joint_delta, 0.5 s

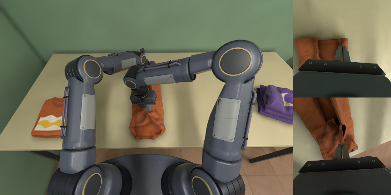R joints -17 46 30 99 -44 76 81, 383 -10 109, -4 -24 -97, -18 -95 25, 3. L joints -10 65 13 61 -24 33 21, 690 -39 65, 40 -39 -83, -16 -92 35, 3. Torso joints 477. Base. Head 0 54. Camera 46 0 680, 58 0 -81, 0 -100 0

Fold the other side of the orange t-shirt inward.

R428628447391525519640497 L610526593512532484380502 B500500500 E500499
